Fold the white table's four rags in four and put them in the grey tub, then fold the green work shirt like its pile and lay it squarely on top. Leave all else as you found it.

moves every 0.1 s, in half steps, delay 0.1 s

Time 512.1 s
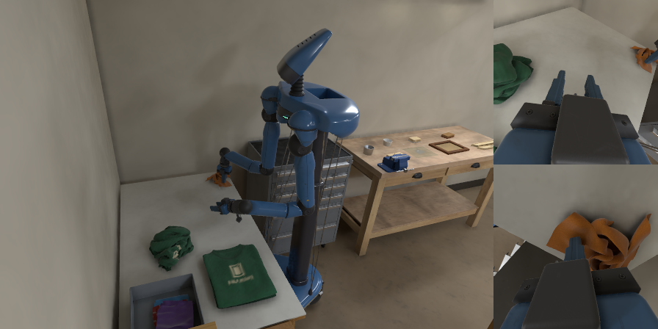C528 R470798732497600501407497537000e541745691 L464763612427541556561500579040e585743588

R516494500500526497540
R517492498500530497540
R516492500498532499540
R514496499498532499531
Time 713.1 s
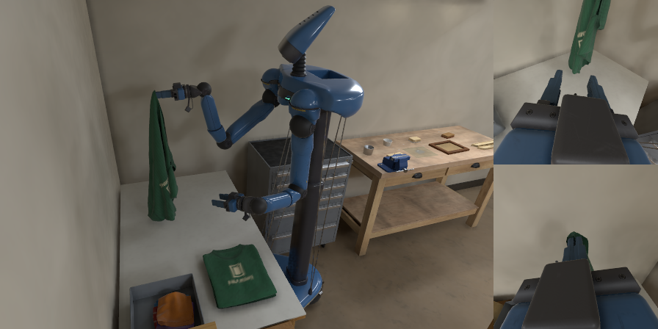C528 R395612626403507475475500597002e476682655 L471718564416522550552500586050e573721592

hold
hold
hold
hold
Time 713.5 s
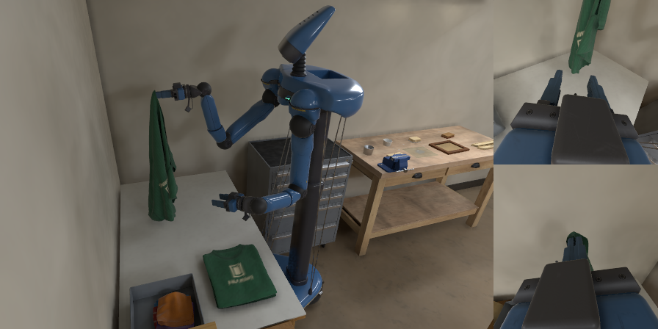C528 R395612626403507475475500597002e476682655 L471718564416522550552500586050e573721592

hold
hold
hold
hold
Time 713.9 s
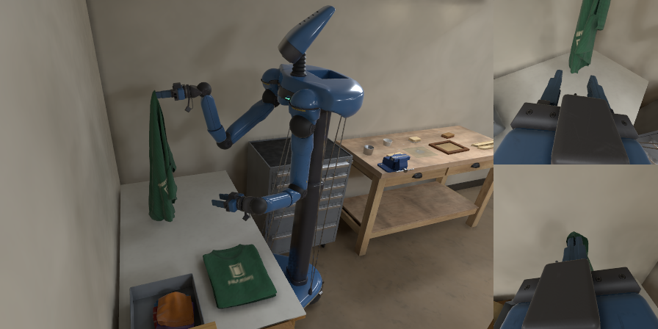C528 R395612626403507475475500597002e476682655 L471718564416522550552500586050e573721592

hold
hold
hold
hold
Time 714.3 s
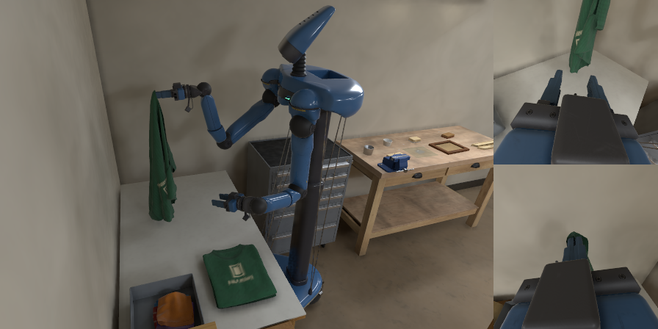C528 R395612626403507475475500597002e476682655 L471718564416522550552500586050e573721592

hold
hold
hold
hold
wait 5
